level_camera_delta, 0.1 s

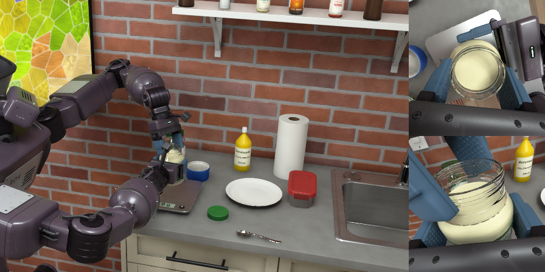R -82 697 1425, 31 2 95, 95 0 -31, 83. L -89 645 1428, 28 93 -26, -70 1 -71, 65. Camera 832, 2 39 92, 100 -4 0

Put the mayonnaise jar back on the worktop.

R500494503500499500490 L498504498500501501490
